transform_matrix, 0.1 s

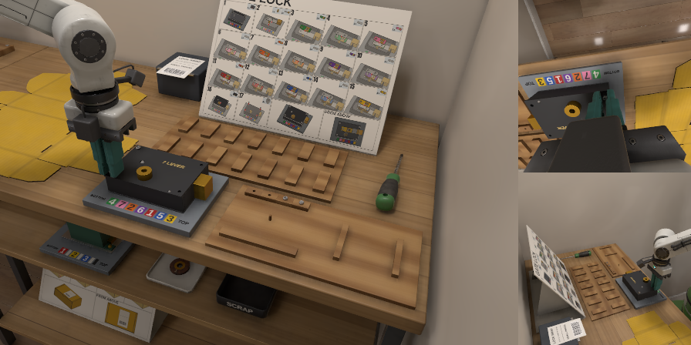R 607 168 921, 0 0 -100, -12 99 0, 11. Base. Camera 155 -299 1368, 74 31 -60, 41 -91 4
matrix: -0.993 -0.116 -0.001 0.607 -0.116 0.993 -0.003 0.168 0.001 -0.003 -1.000 0.921; gripper: 0.011
base: 0.000 0.000 0.000

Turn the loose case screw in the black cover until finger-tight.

matrix: -0.978 -0.209 -0.001 0.607 -0.209 0.978 0.003 0.168 0.000 0.003 -1.000 0.921; gripper: 0.022
